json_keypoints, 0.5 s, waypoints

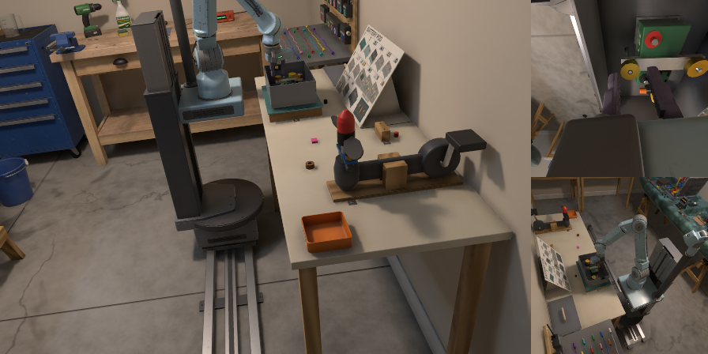R 329 -205 972, -1 7 -100, 98 19 0, 33. Base. Camera 226 -1924 1539, 1 85 -52, 99 -7 -11
{"arm": {"points": [330.4, -213.8, 1091.2, 302.7, -210.0, 971.5, 354.9, -199.7, 971.6]}, "base": [0.0, 0.0, 0.000]}

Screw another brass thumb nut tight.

{"arm": {"points": [330.4, -206.6, 1074.0, 305.0, -213.4, 953.9, 356.0, -198.1, 954.0]}}
